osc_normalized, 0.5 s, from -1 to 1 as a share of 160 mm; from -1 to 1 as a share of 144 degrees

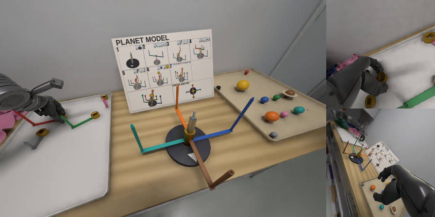R 433 -466 1011, 16 27 -95, 47 82 31, 42, tips 15 18 124, 24 75 125, 6 75 125, -10 40 66, -21 39 60. L 541 488 781, 0 0 -100, -74 -68 0, 42, tips 15 -18 124, 24 -75 125, 6 -75 125, -10 -40 66, -21 -39 60. Base. Head 6 23. Camera 275 9 1117, 71 9 -70, 9 -100 -4

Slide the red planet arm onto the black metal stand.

[0.000, 0.000, 0.000, 0.000, 0.000, 0.000, 0.13, 0.000, 0.000, 0.000, 0.000, 0.000, 0.000, 0.000, 0.000, 0.000, 0.000, 0.000, 0.000, 0.000, 0.000, 0.000, 0.006, -0.003, -0.003, 0.000, 0.000, 0.000, 0.34, 0.000, -0.031, 0.000, 0.000, 0.031, 0.000, 0.000, 0.036, 0.000, 0.000, 0.000, 0.000, 0.000, 0.000, 0.000, 0.000, 0.000, 0.000, 0.000, 0.000]
